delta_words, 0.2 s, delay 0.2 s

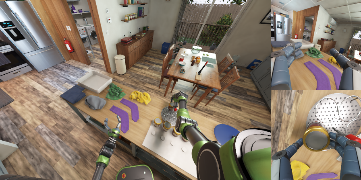R 427 855 606, 0 100 -1, 2 -1 -100, 65, tips 0 -41 145, 12 41 147, -12 41 147. L -197 721 364, -26 -17 95, 96 -11 24, 76, tips 0 47 145, 12 -46 147, -12 -47 147. Base. Camera 1834, 0 71 70, 100 0 0

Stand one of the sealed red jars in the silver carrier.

R down 5 tipaway 0 close 15t500508500i500494500m500493499 L right 0 tipaway 0 open 1t500500500i500500500m500500500 B500500500
